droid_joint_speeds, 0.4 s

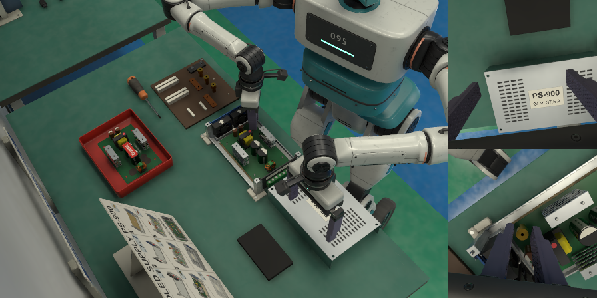R joints 91 47 -96 134 -93 86 144, 312 -158 51, 0 0 -100, 84 54 0, 26. L joints 110 34 -102 84 -74 91 -147, 519 191 168, 0 0 -100, -25 -97 0, 128. Torso joints 307. Base. Camera 1035 475 1267, -40 -43 -81, -65 75 -8

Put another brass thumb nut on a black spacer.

[0.09, 0.02, 0.09, 0.01, 0.15, 0.07, -0.04, 0.76, 0.00, 0.00, 0.00, 0.00, 0.00, 0.00, 0.00, 0.00, 0.000, 0.000, 0.000, 0.000]
